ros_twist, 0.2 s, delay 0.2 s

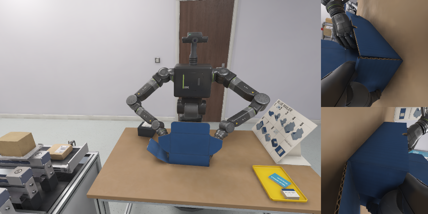R 510 -111 34, 82 2 -58, -2 100 0, 0, tips 16 33 123, 21 45 124, 4 45 124, -12 46 121, -28 49 110. L 485 121 25, 58 2 -81, -3 100 0, 7, tips 17 -44 123, 21 -66 124, 4 -65 124, -12 -66 121, -27 -69 109. Base. Camera 1406 0 727, -91 -17 -37, -17 98 -3

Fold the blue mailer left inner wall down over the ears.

right_twist: {linear: {x: -0.002, y: -0.002, z: 0.001}, angular: {x: 0.00, y: 0.00, z: 0.00}}
right_gripper: {position: 0.000}
right_thumb: {thumb_x: 0.000, thumb_y: 0.000, thumb_z: 0.000}
right_index: {index_x: 0.000, index_y: 0.000, index_z: 0.000}
right_middle: {middle_x: 0.000, middle_y: 0.000, middle_z: 0.000}
right_ring: {ring_x: 0.000, ring_y: 0.000, ring_z: 0.000}
right_little: {little_x: 0.000, little_y: 0.000, little_z: 0.000}
left_twist: {linear: {x: -0.001, y: 0.001, z: -0.004}, angular: {x: -0.02, y: -0.03, z: -0.01}}
left_gripper: {position: 0.000}
left_thumb: {thumb_x: -0.003, thumb_y: 0.007, thumb_z: 0.001}
left_index: {index_x: 0.000, index_y: 0.000, index_z: 0.000}
left_middle: {middle_x: 0.000, middle_y: -0.005, middle_z: 0.001}
left_ring: {ring_x: 0.000, ring_y: 0.000, ring_z: 0.000}
left_little: {little_x: 0.000, little_y: 0.000, little_z: 0.000}
cmd_vel: {linear: {x: 0.000, y: 0.000}, angular: {z: 0.00}}
